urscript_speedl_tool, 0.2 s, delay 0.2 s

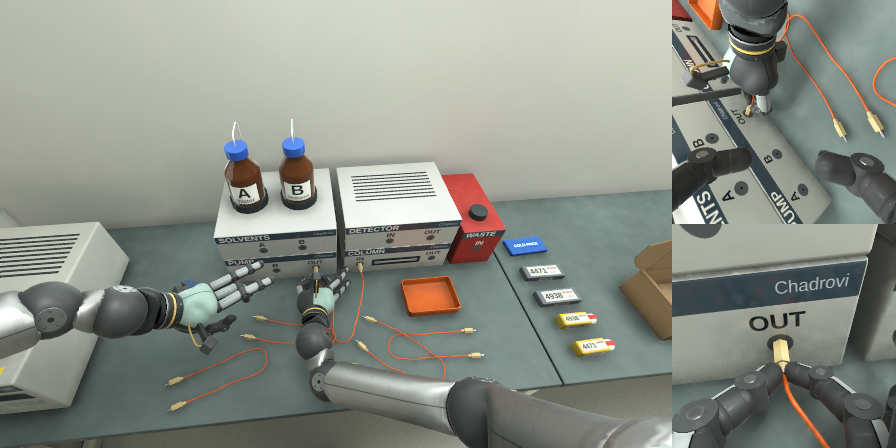R -52 752 471, -3 39 92, 100 0 4, 0, tips 0 -10 144, 23 83 143, 0 7 146, -23 86 142. L -197 616 310, 56 73 39, -60 68 -42, 41, tips 0 30 129, 23 -102 129, 0 -28 131, -23 -102 129. Base. Camera 798, 0 75 66, 100 0 0

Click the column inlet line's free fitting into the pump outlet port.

speedl(in_tool([-0.002, -0.001, -0.007, 0.00, 0.00, 0.00]), a=5) # right
rq_move(237) # right
set_thumb([0.000, -0.117, 0.030]) # right
set_index([0.000, 0.068, -0.043]) # right
set_middle([0.000, 0.156, 0.053]) # right
set_ring([0.000, 0.054, -0.041]) # right
speedl(in_tool([-0.020, 0.052, 0.046, -0.48, -0.03, -0.48]), a=5) # left
rq_move(173) # left
set_thumb([0.000, 0.000, 0.000]) # left
set_index([0.000, 0.000, 0.000]) # left
set_middle([0.000, 0.000, 0.000]) # left
set_ring([0.000, 0.000, 0.000]) # left
set_base([0.000, 0.000, 0.00])
